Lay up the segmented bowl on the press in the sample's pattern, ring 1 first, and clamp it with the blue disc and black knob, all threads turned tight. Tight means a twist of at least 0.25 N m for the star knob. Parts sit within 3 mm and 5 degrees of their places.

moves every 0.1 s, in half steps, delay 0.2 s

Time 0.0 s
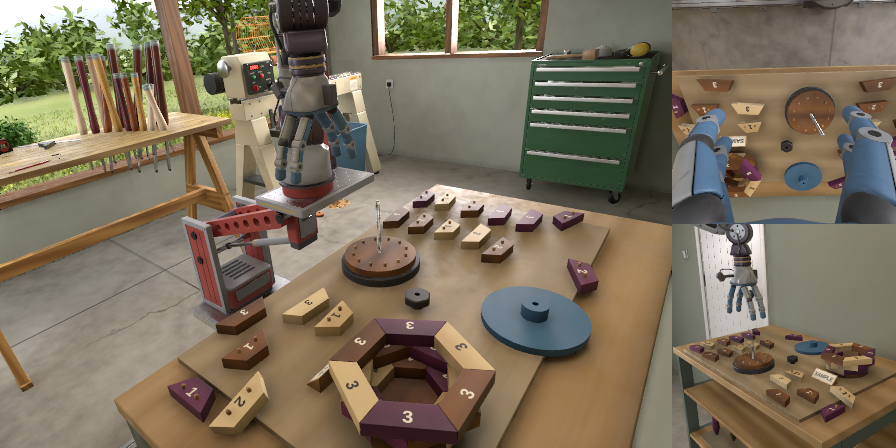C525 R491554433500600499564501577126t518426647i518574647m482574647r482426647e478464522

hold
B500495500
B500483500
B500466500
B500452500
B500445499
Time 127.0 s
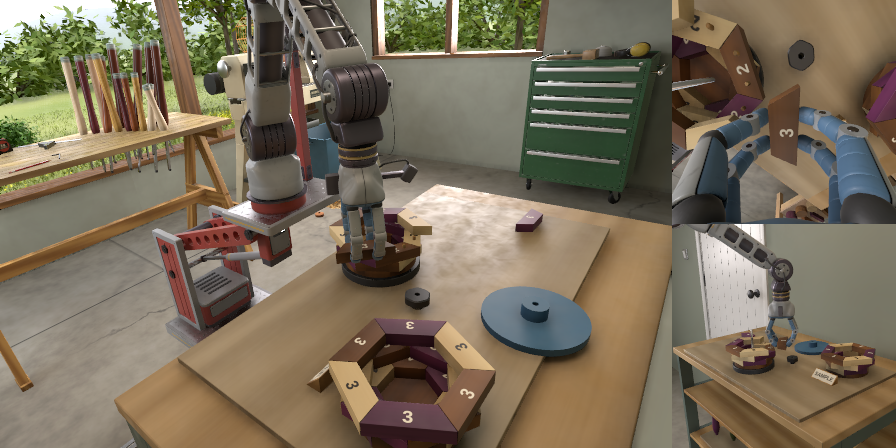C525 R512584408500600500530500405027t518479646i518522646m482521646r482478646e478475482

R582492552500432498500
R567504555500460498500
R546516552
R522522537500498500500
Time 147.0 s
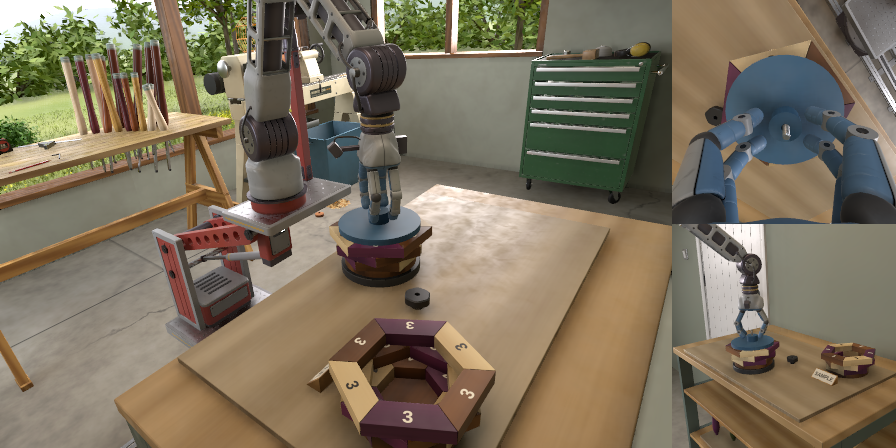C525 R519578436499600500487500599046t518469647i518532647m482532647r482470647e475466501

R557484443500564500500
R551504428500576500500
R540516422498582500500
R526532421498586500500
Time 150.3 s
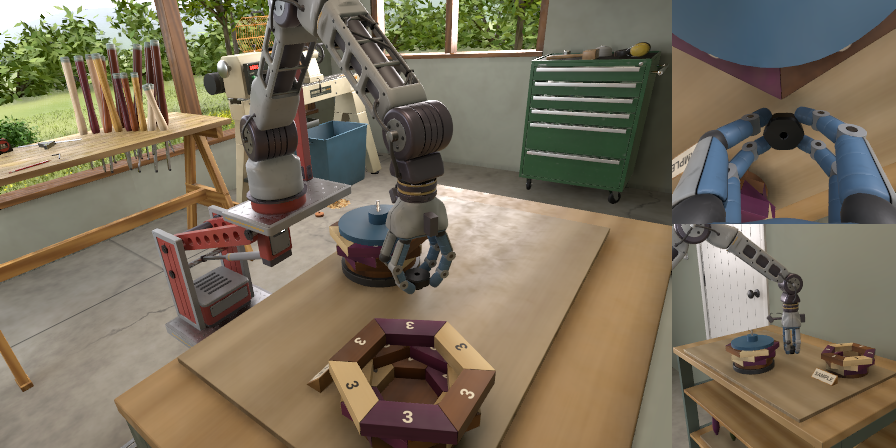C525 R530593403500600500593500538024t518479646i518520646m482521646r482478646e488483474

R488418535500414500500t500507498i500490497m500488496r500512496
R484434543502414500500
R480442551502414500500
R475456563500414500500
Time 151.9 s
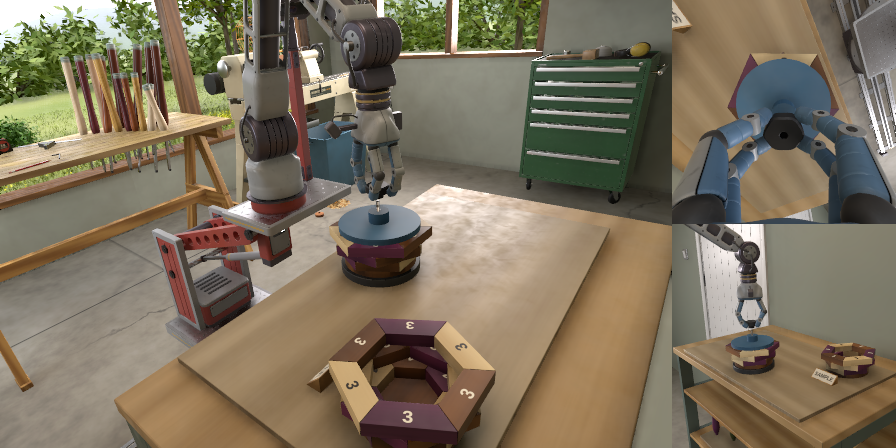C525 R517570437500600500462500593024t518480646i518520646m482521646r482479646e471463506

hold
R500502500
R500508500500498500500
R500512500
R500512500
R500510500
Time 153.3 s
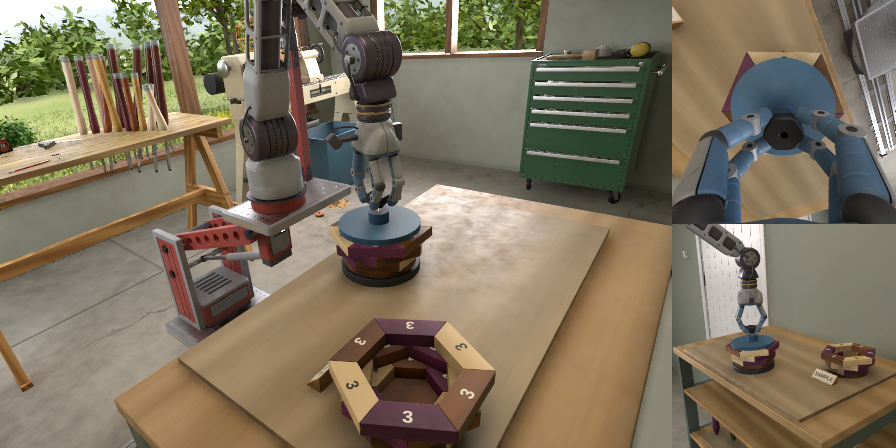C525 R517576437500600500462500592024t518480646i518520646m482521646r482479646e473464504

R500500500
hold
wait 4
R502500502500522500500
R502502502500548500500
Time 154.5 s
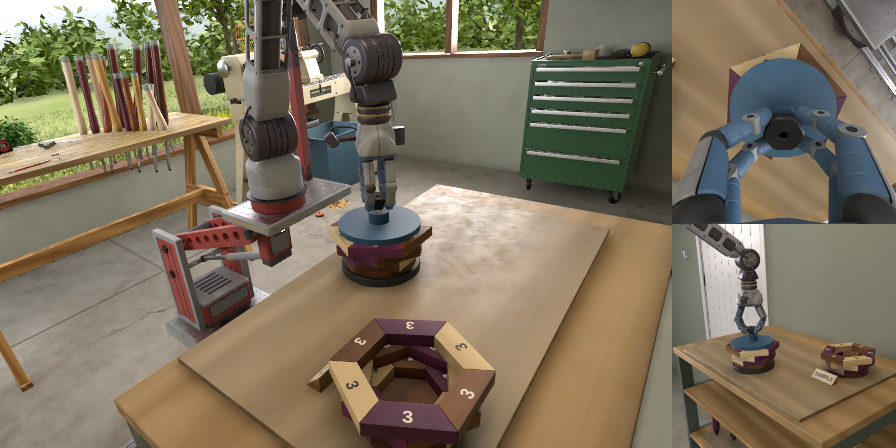C525 R517576437499600500513500599024t519480646i518520646m482520646r482479646e473464504

R502502502500624500500
R502502502500624500500
R502502502500624500500
R502502502500624500500i501493497m501490497r501510497
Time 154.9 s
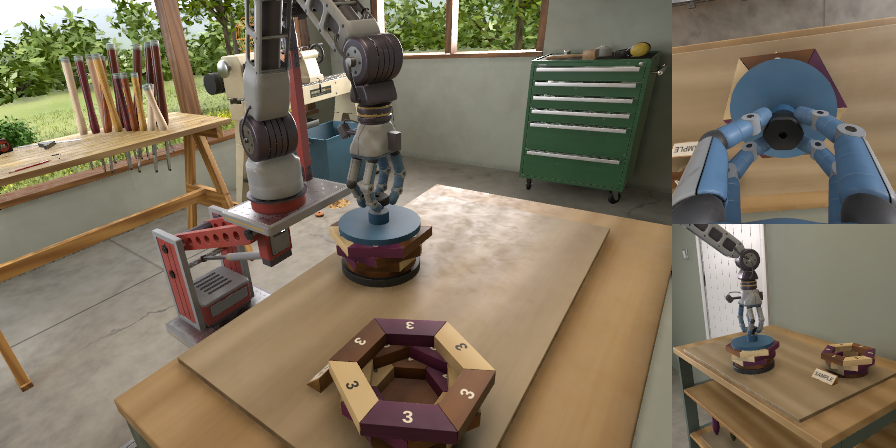C525 R518576437500600500584500554023t519479646i518519646m482520646r482478646e473464504

R502502502500624502500i501493498m501491497r501510497
R502502502500624502500t500506498i501493498m501491497r501510497
R502502502500622500500i501493498m501490497r501510497
R502502502500622500500
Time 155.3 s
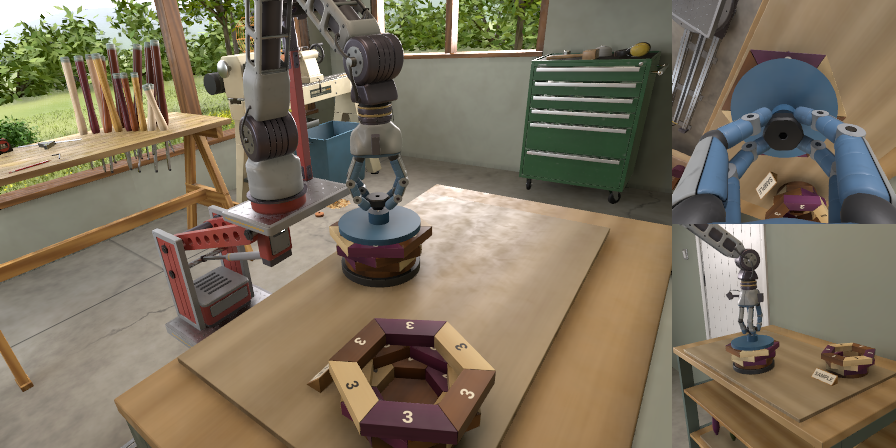C525 R518576437499600500595501470023t519480646i518519646m482521646r482478646e473464504

R502502502500624500500
R502502502500624500500t499506498i501492498m501489497r501511497
R502502502500624500500
R502502502500624502500i501492497m501489497r501510497
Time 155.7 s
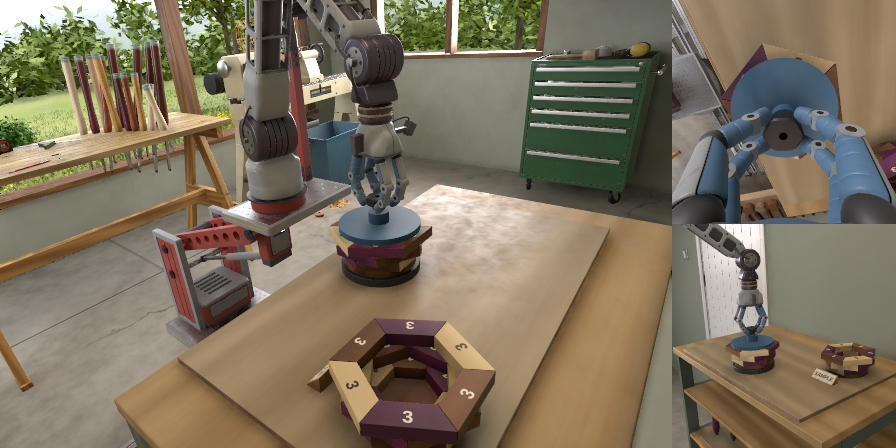C525 R518576437500600500538500408023t519480646i518519646m482521646r482478646e473464503

R502502500500624502500i501492497m501489497r501510497
R502502500500624500500i501492498m501490497r501509498
R500502500500624500500
R500502502500624500500t500504499i501492498m501490497r501508498
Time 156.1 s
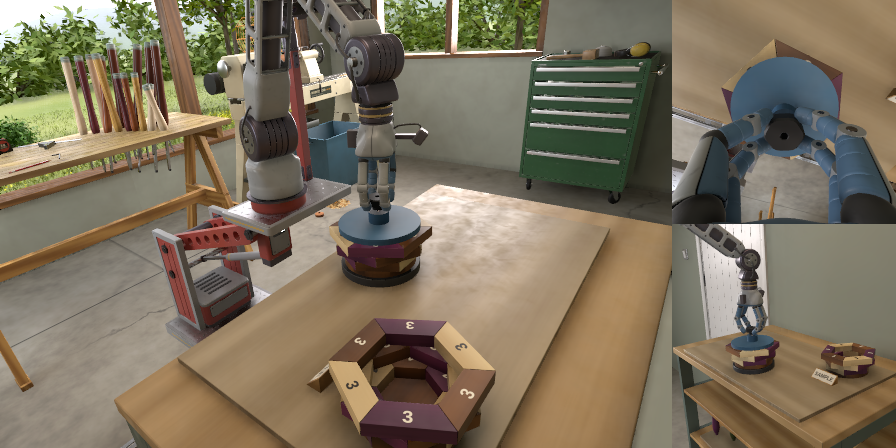C525 R518576437500600500453500412023t518481645i518520646m482522646r482479646e473465503

R500502502500622500500
R500502502500622500500i501492498m501490497r501507498
R500502502500624502500i501493498m501491497r501507498
R500502502500624502500t500503499i501493498m501491497r501507498
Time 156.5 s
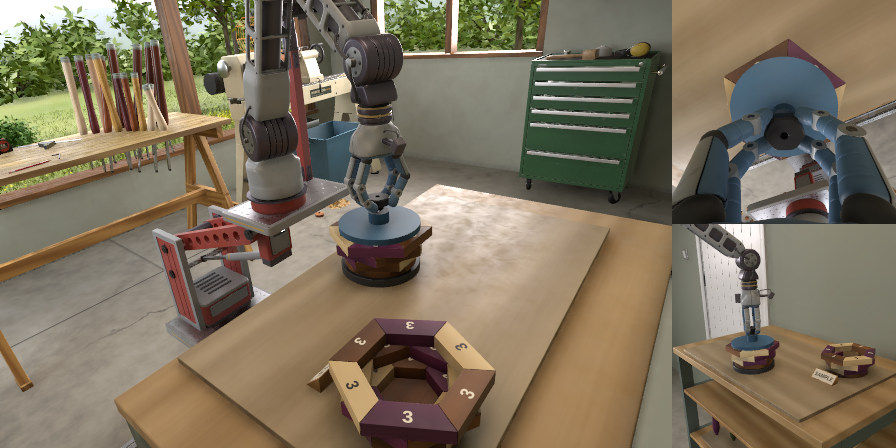C525 R518576437500600500402500479024t518481646i518520646m482522646r482479646e473464503

R500502502500624500500i501493498m501491497r501506498
R500502502500616500500i501493498m501491497r501506498
R502502502500576500500i501493498m501491497r501507498
R502502502t499504499i501492498m501490498r501508498
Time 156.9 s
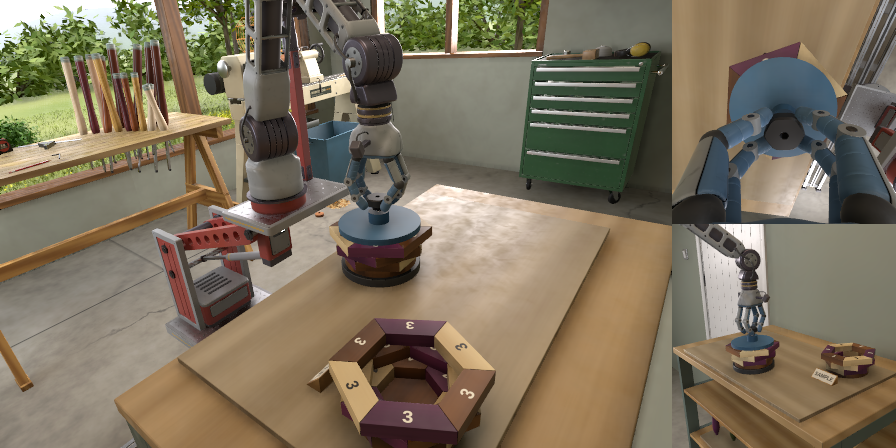C525 R517576437500600500420500560024t519480646i518520646m482521646r482479646e473464503

Ri501492497m501490497r501509497
Rt499505498i501492497m501490497r501509497
R500500500i501492498m501490497r501508498
Ri501492498m501490497r501508498
Ri502492498m502490497r501508498
Rt500505499i502493498m502490497r502509498
R500500500i502493498m502490497r502509497
Ri502493498m502490497r502509497
Ri502492498m502490497r502509498
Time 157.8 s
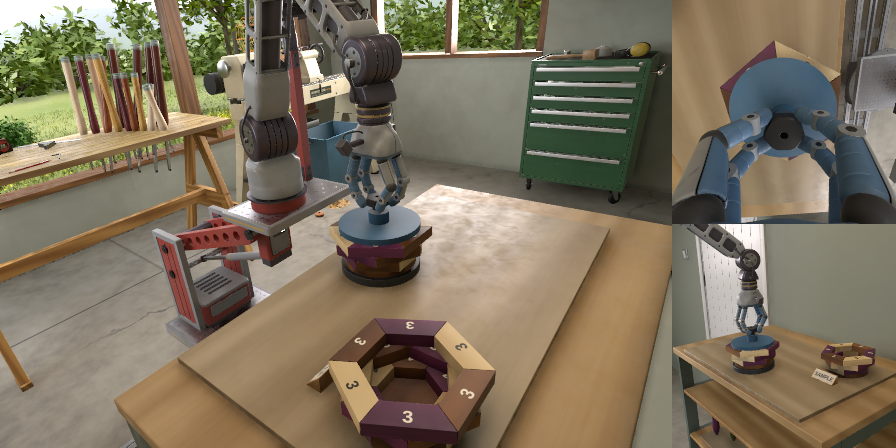C525 R517576437500600500429500570024t519480646i518520646m482521646r482478646e473464503

Ri502492498m502490497r502509498
Ri502493498m502491498r502508498
Rt500502499i501497499m501495499r501504499
R502502502500498500500t500500499i500501500m500500499r500500499
R502502502500494500500t500499500m500501500r500499500
R502502502500492500500
R502502500500484500500t500499500i500501500m500501500r500499500
R500502500500470500500t500498500i500501500m500502500r500499500
R500500500502442500500t500495500i500504500m500504500r500496500
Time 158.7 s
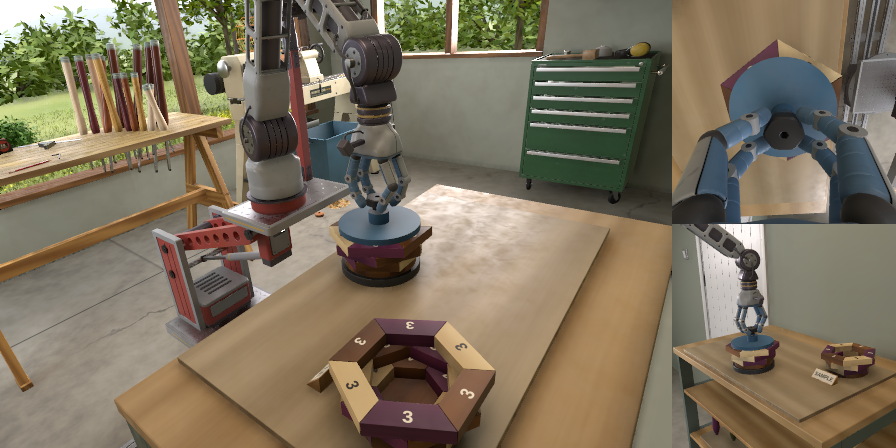C525 R518577437500600500424500565028t519478646i518522646m482523646r482477646e473464503

R500500500502408500500t500496500r500497500
R502500500500386500500i500503500
R502500500500378498500i500502500
R502500500500378498500t500499500m500501500r500499500
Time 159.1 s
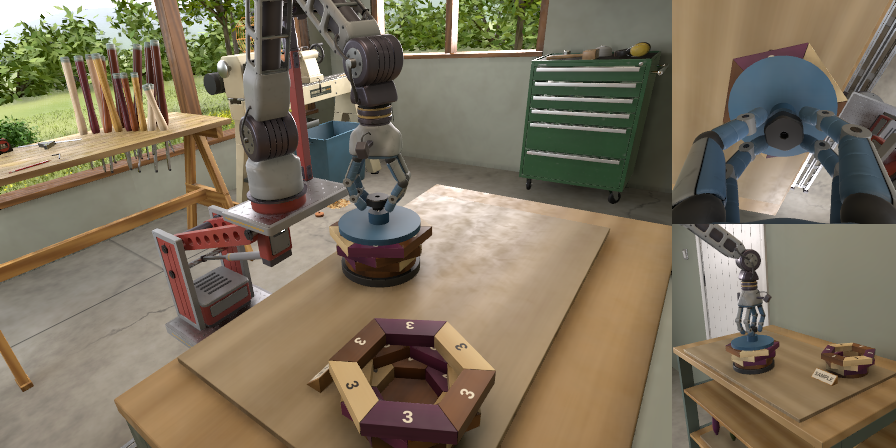C525 R518577437500600500401500512036t519474646i518526646m482526646r482474646e473465503

R500500500500378498500i500501500
R500500500500378500500
R500500500500378500500
R502500500502378500500
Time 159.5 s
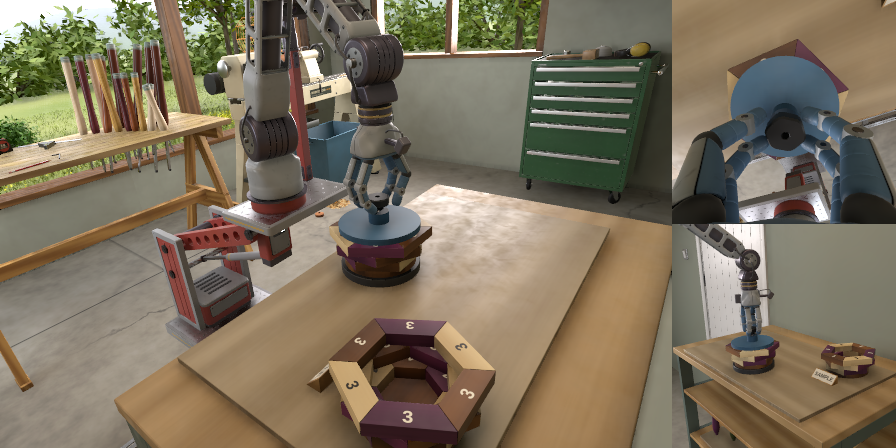C525 R518577437500600500427500432038t519473646i518527646m482527646r482473646e473465503

R500500502502378498500
R500500500502378498500
R498500500500378498500
R500500500500378500500
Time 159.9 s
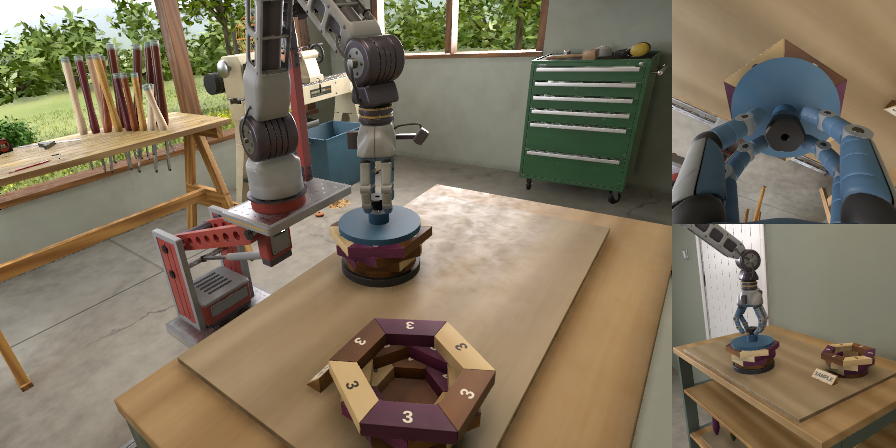C525 R518577437500600500505500400038t519473646i518527646m482527646r482473646e473465503

R500500502500378500500
R500500502500378498500
R498500500502378498500
R498500500502376500500
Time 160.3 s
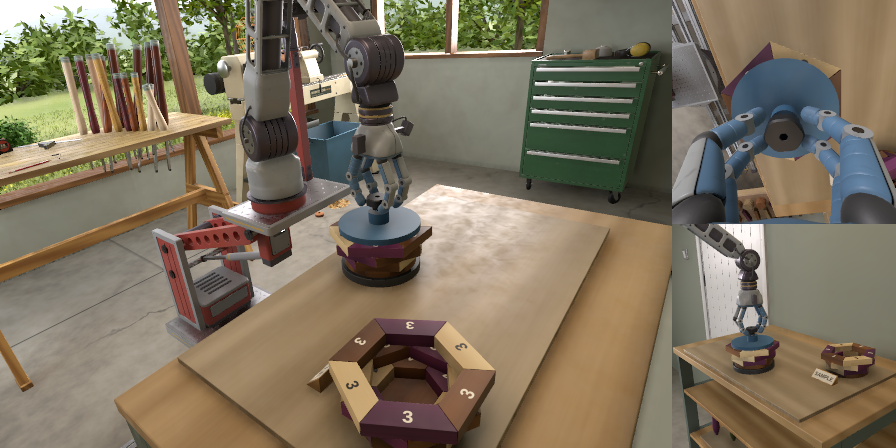C525 R518577437500600500580500440038t519473646i518527646m482527646r482473646e473464504

R500500500500376500500
R500500500500378498500
R500500500500378498500
R500500500500378500500
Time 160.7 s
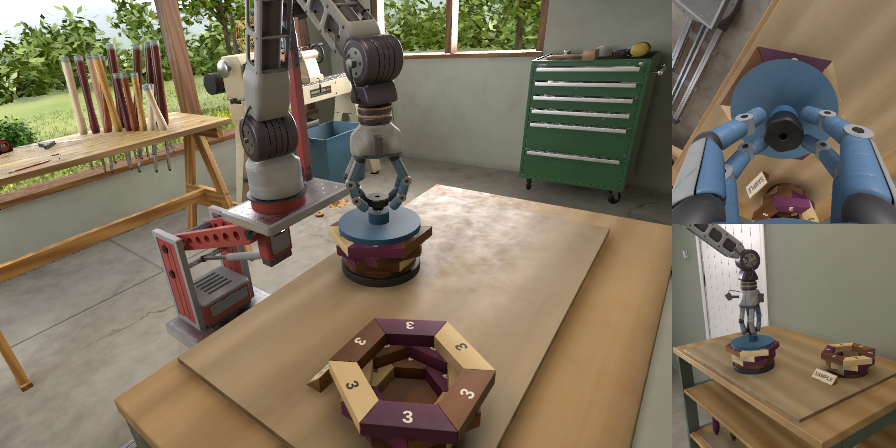C525 R518577437500600500597500523038t519473646i518527646m482527646r482473646e473464504

R498500500500378500500
R500500498500378500500
R500500500502378500500
R500500500502378500500
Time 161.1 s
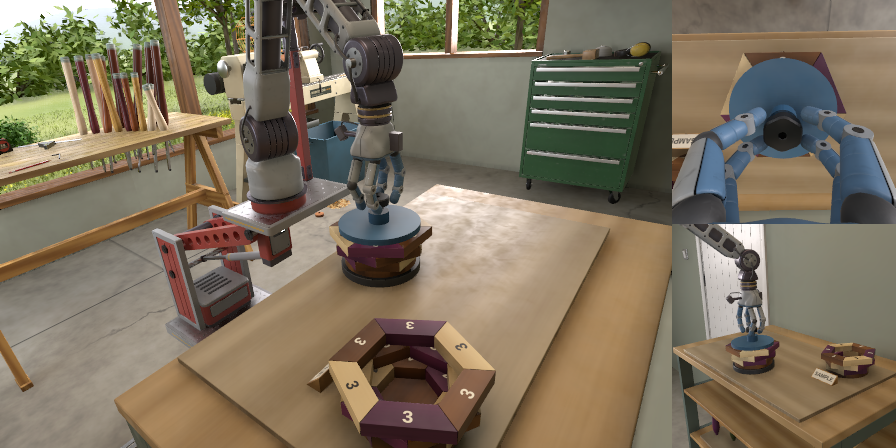C525 R517577437500600500545500589038t519473646i518527646m482527646r482473646e473464503

R500500498500378498500
R500500498500408498500
R500500500500454500500
hold
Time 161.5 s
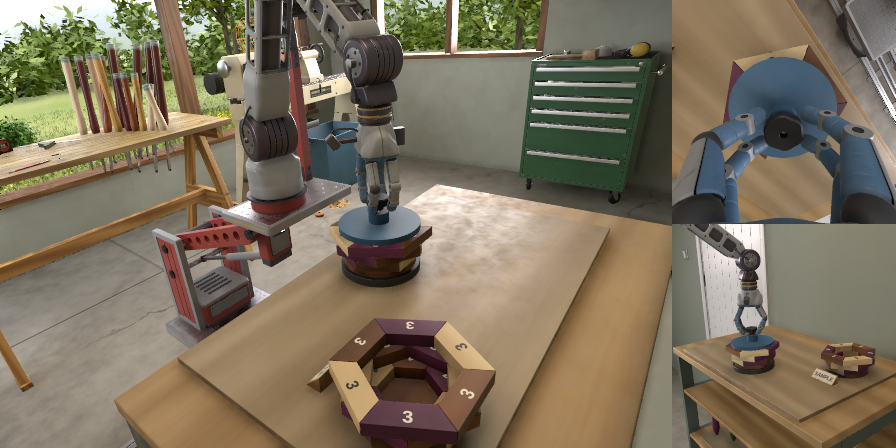C525 R518577437500600500467500594038t519473646i518527646m482527646r482473646e473465503

hold
Rt500499500
R498500500500502498500t500502500i500497500m500497500r500503500
R498500500500506498500t500504500i500495500m500496500r500504500
R498500500500510500500m500496500
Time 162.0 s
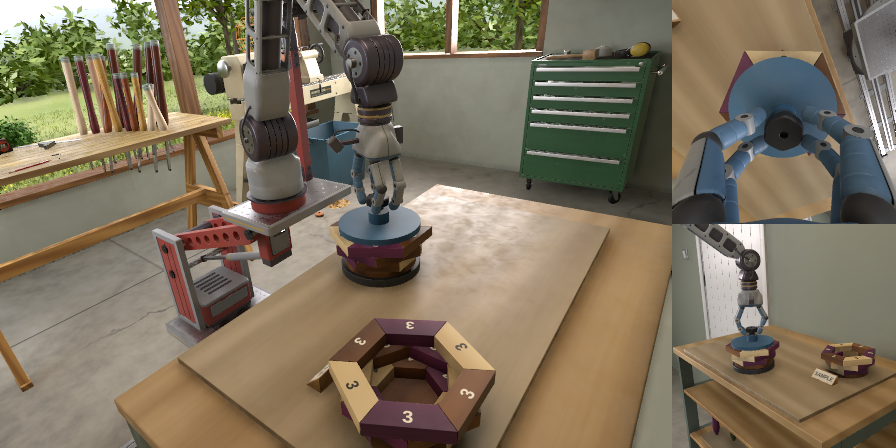C525 R518577437500600500462500592038t519473646i518527646m482527646r482473646e473464503

R500500500500514500500t500503500i500496500m500496500r500504500
R500500500500524500500t500500501m500498500r500502500
R500500500500540500500t500503499i500494498m500494498r500506498
R500500500500572502500t500505498i500492497m500492497r500508497
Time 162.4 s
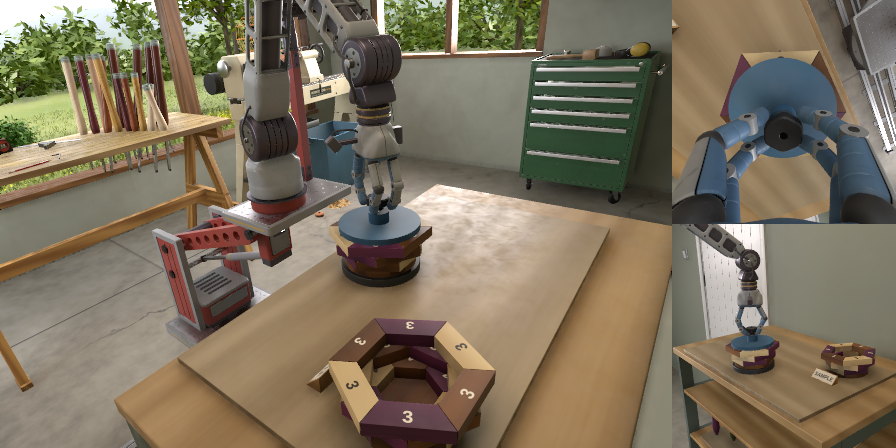C525 R517577437500600500470500595029t519477646i518522646m482523646r482477646e473464503

R500500500500602502500t500505498i500491497m500491497r500509497
R500500502500618500500t500503499i500494498m500493498r500507498
R500500502500622500500i500493498r500507498
R500500502500622500500t499504499i500492498m500492498r500509498
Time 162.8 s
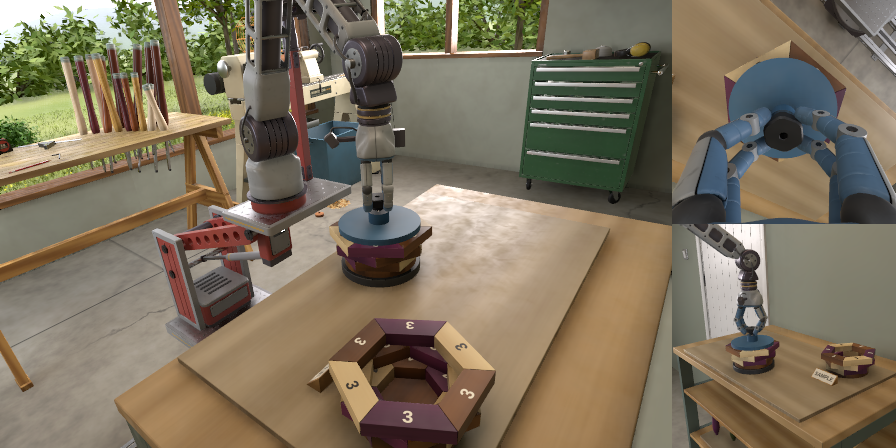C525 R517577437500600500526500597024t519479645i518520646m482521645r482479645e473464503

R500500502500622502500i500491497m500491497r500511497
R500500502500622502500t500505499i500490497m500490497
R500500502502622500500
R500500502500622500500
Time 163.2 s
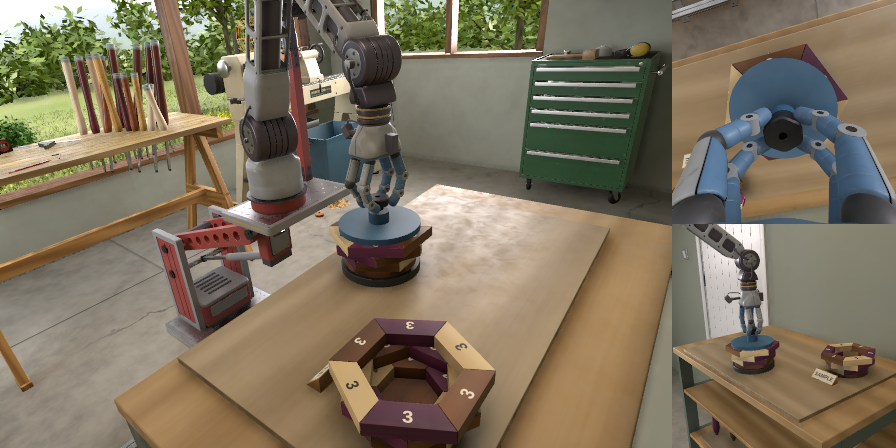C525 R518577437500600500591500543024t518479645i518519645m482520645r482479646e473464504

R500500502500624500500
R500500502500622502500
R500500502502622500500
R500500500502622500500
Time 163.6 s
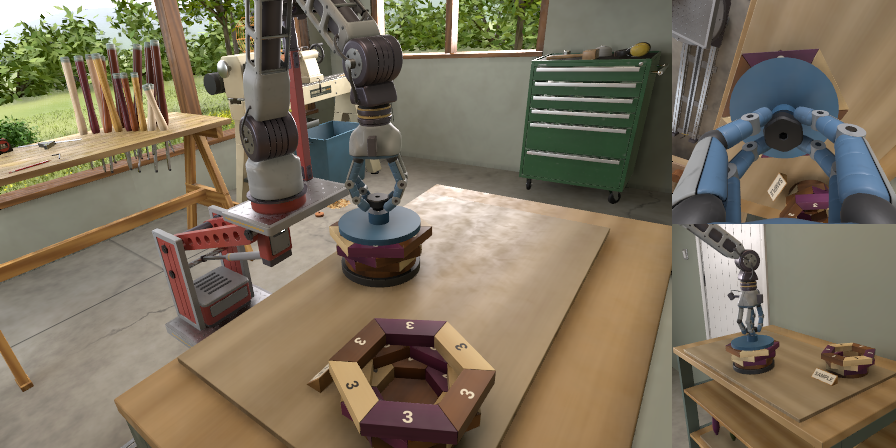C525 R518577437500600499591499458023t519480645i518519646m482520645r482479646e473464503

R500500500500622500500
R500500502500622502500
R502500502500622502500
R502500500500622500500
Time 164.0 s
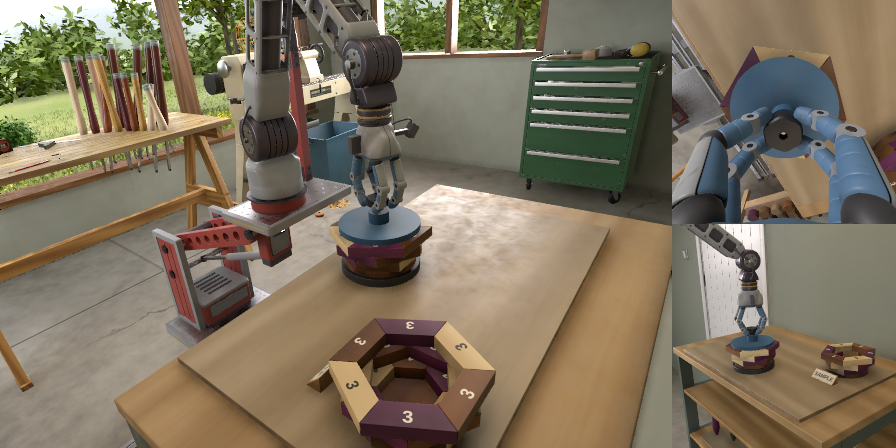C525 R518577437500600500527500404023t519480645i518519646m482520645r482479646e473465503

R500500500500622500500
R500500500500622500500
R500500500500622500500
R500500500500622500500
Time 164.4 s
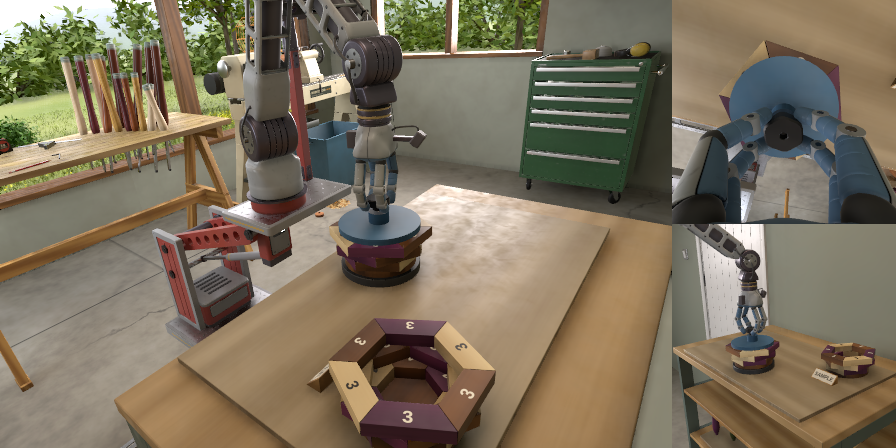C525 R518577437500600500443500418023t519480645i518519646m482520645r482479646e473465503

R500500500500624502500
R500500500500624502500
R500500500500622500500r500511496
R500500500500622500500
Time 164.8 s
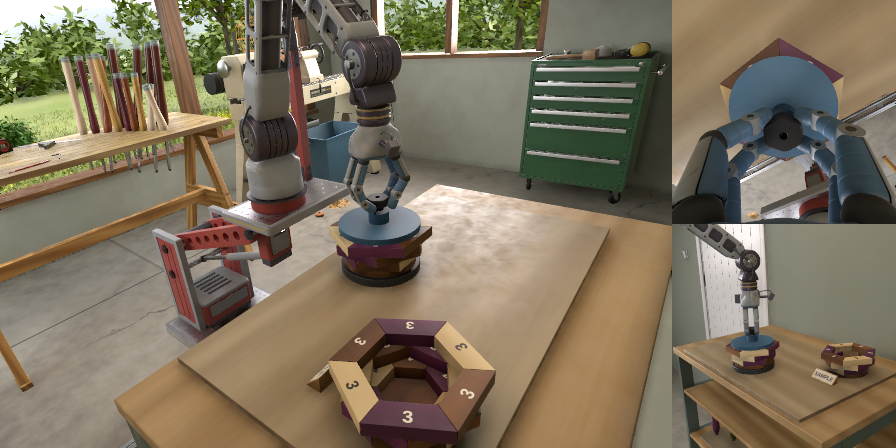C525 R517577437500600500400500491023t519480645i518519646m482520645r482479646e473465503

R500500500500614500500
R500500500500574500500
hold
Rt499501499i500494498m500494498r500507498
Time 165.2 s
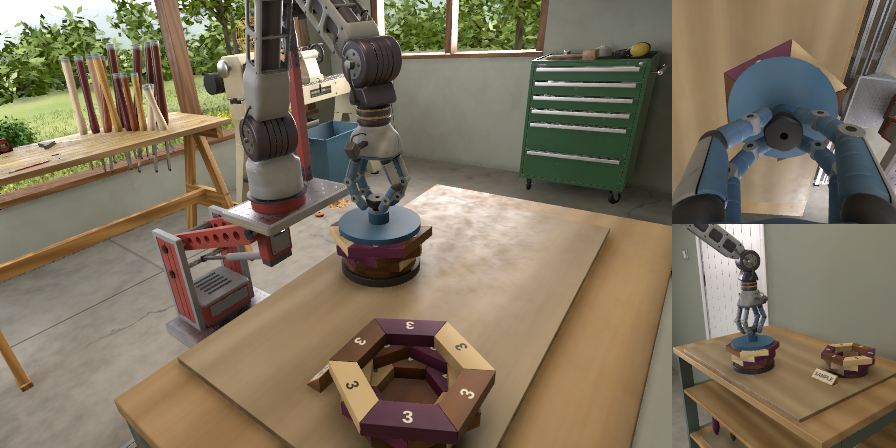C525 R517577437500600500425501566023t519480645i518519646m482520645r482479645e473464503

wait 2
Rt500502500m500494499
hold
R500500498
Ri500494498m500494498
Ri500493498m500493498
Rt500503499i500492497m500492497r500509497
Rt500504499i500490497m500490497r500511497
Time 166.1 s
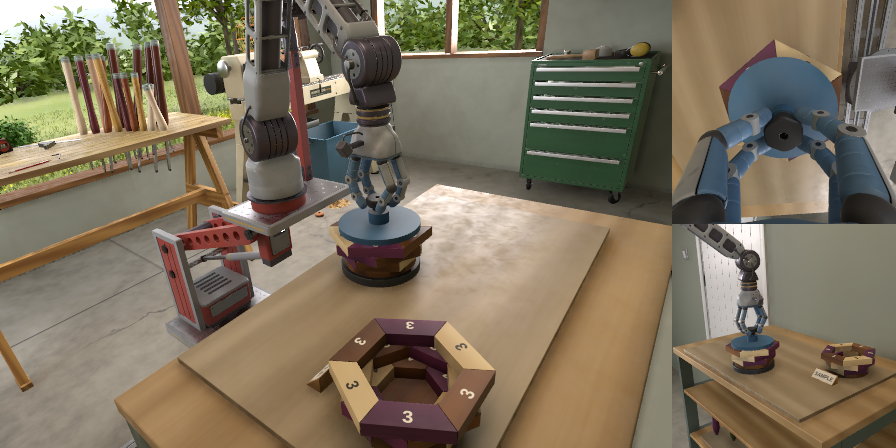C525 R517577437500600500428500570023t519480646i518519646m482520646r482479646e473464503

Rt500502500i500495499m500495499r500505499
R498500498500498500500t500499500i500500501m500500501r500499500
R498500498500494500500i500501500m500501500
R500500498500492500500t500499500r500499500
R500500498500486500500t500499500i500501500m500501500r500499500
R500500500500472500500t500498500i500501500m500501500
R498500500500444500500t500496500i500503500m500503500r500497500
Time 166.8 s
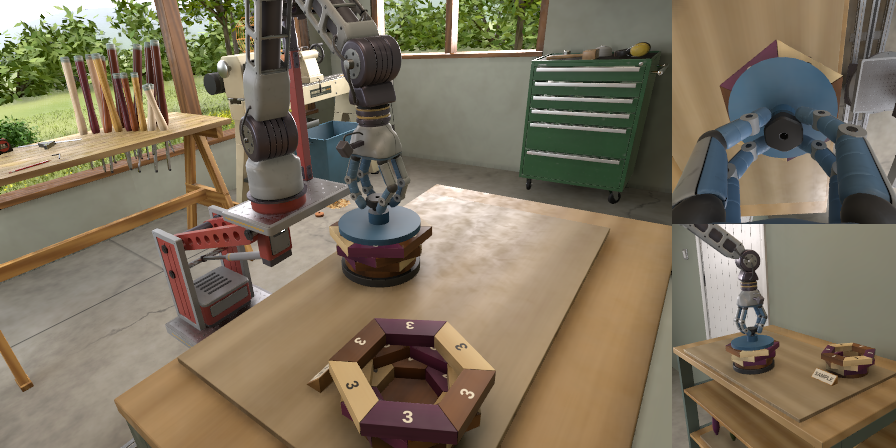C525 R517577437501600500425500567027t519478646i518521646m482522646r482477646e473465503

R500500500500410500500t500497500m500503500r500497500
R500500500500388500500
R502502500500380500500
R502500500500378498500t500499500i500502500m500501500
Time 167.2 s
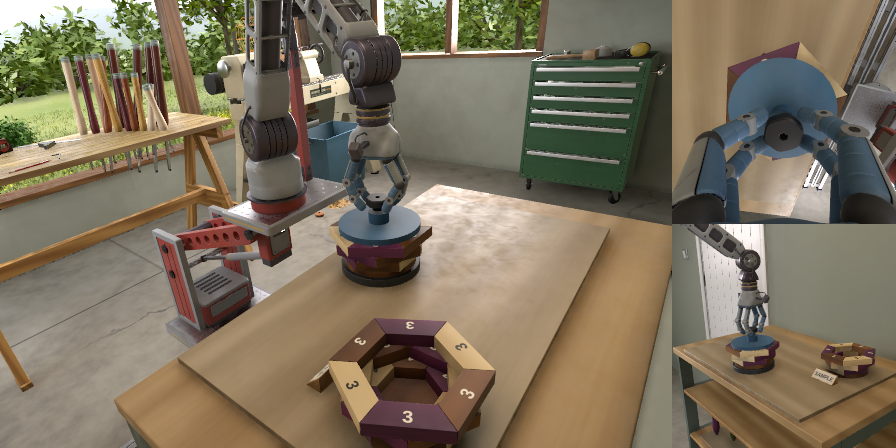C525 R517577437500600500403500525033t519475646i518524646m482525646r482474646e473465503

R502500500500378498500i500503500m500501500
R500500500500378500500t500498500m500501500r500499500
R500502500500378500500t500499500m500501500
R500500502500378500500t500499500
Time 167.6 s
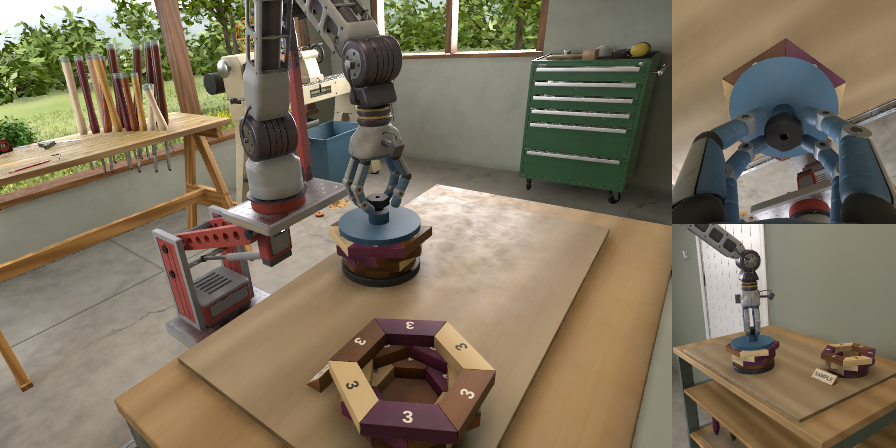C525 R518577437500600500419500442036t519474646i518526646m482526646r482474646e473465503

R500500502500378498500t500500501
R500500502500378498500
R500500500500378500500
R500500500500378500500
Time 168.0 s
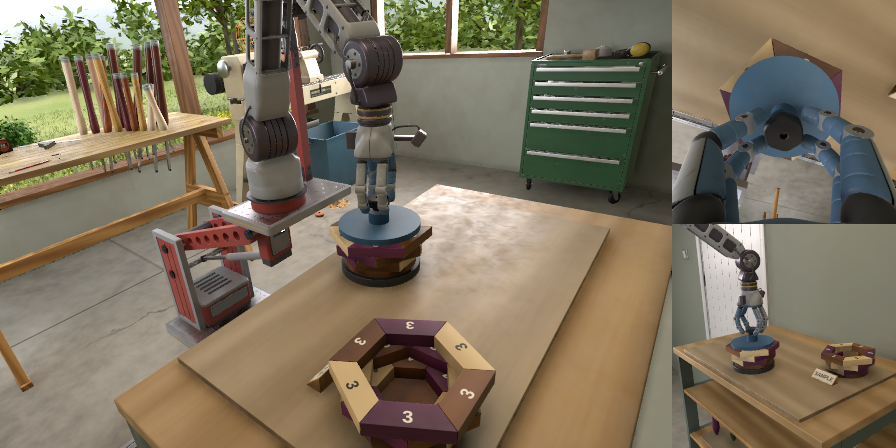C525 R518577437500600500492500400038t519473646i518527646m482527646r482473646e473464503

R500500500500378500500
R498500500502378500500
R500500500500378500500
R500500500500378498500
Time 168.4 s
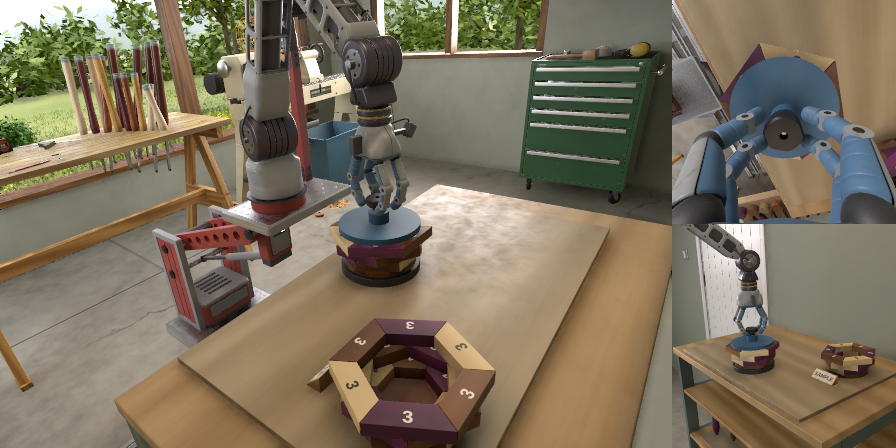C525 R518577437500600500571500430038t519473647i518527646m482527646r482473646e473465503

R498498502500378498500
R498500500500378500500
R500500500500378500500
R500500500500378500500
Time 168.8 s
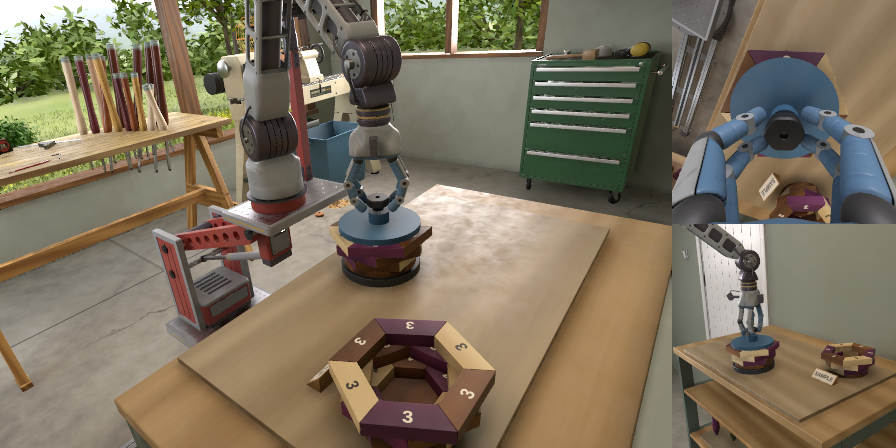C525 R517577437501600500600499509038t519473647i518527646m482527646r482473646e473464503

R498500500500378500500
R498500500500378500500
R500500498500378500500
R500500498500378498500
